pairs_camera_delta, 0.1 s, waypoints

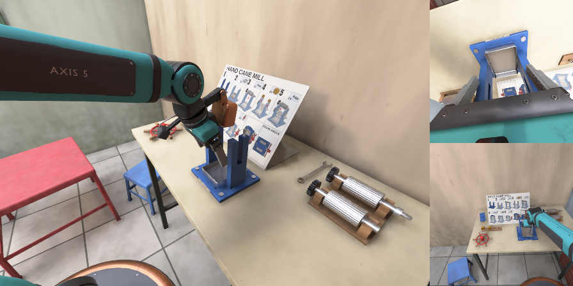R -9 25 558, 29 67 68, -56 -45 69, 104. Camera 448, -1 -84 -54

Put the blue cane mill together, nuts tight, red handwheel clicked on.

position x=+9 y=-36 z=-49 rotation rx=+0.0 ry=-0.6 rz=-0.1 grip=-5
